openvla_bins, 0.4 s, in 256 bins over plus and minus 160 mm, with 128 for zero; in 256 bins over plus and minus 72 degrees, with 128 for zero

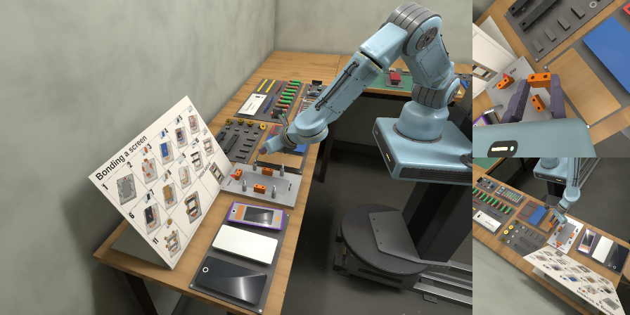R 117 -39 937, -50 26 83, 73 -38 56, 35. Base. Camera 619, -3 -80 -60

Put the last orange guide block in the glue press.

164 162 80 148 91 130 95 128 128 128
